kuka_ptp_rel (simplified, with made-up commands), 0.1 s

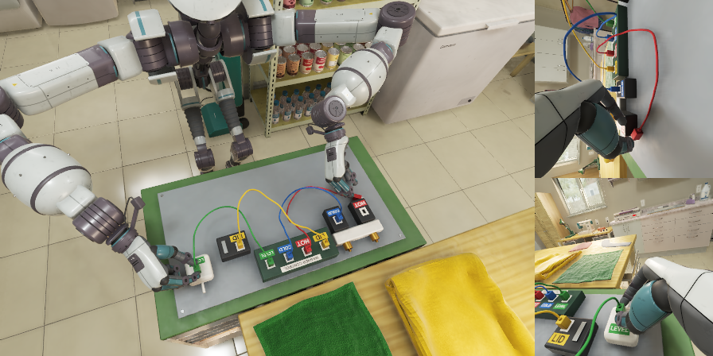R joints 142 66 -112 102 97 -25 54, 842 -263 73, 12 69 -71, 99 -11 5, 4, tips 22 40 153, 24 75 155, 9 55 82. L joints 149 60 -115 126 38 -62 24, 766 273 62, 50 54 -68, -73 68 0, 13, tips 22 -34 154, 23 -82 155, 9 -54 93. Torso joints 288. Base. Camera 1080 -190 840, -48 24 -85, 37 93 5

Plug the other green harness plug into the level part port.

R: PTP_REL {A1 0.03, A2 0.02, A3 -0.01, A4 0.05, A5 -0.07, A6 0.00, A7 0.07}
R: GRIP(0.0)
R: SET_thumb({thumb_x 0.0, thumb_y 1.1, thumb_z -0.1})
R: SET_index({index_x 0.0, index_y -2.1, index_z -0.1})
L: PTP_REL {A1 0.11, A2 1.76, A3 -0.34, A4 -0.37, A5 1.36, A6 5.00, A7 -4.74}
